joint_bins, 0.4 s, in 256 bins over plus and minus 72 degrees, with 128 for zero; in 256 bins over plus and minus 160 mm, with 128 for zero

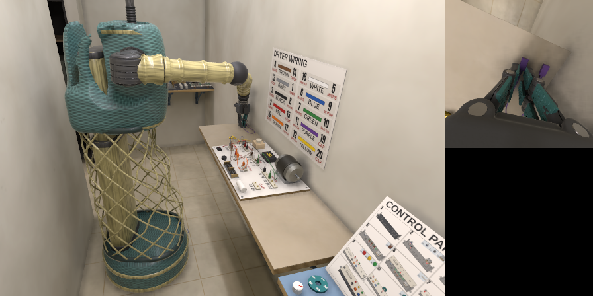R joints 86 -20 62 65 97 67 -26, 638 398 869, 2 -6 -100, 94 34 0, 11. Torso joints 803. Base. Camera 442 -1426 1589, 3 89 -45, 100 -2 3

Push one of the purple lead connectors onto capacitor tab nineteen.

129 129 129 130 128 128 129 20 128 128 128 128
